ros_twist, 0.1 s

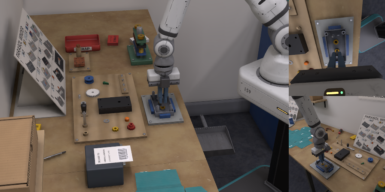R 379 -258 49, -1 0 -100, -88 47 1, 7. Base. Camera 1316 889 1020, -50 -67 -54, -80 60 0

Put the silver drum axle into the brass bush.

twist: {linear: {x: 0.001, y: 0.000, z: -0.024}, angular: {x: 0.00, y: 0.00, z: 0.00}}
gripper: {position: 0.004}
cmd_vel: {linear: {x: 0.000, y: 0.000}, angular: {z: 0.00}}
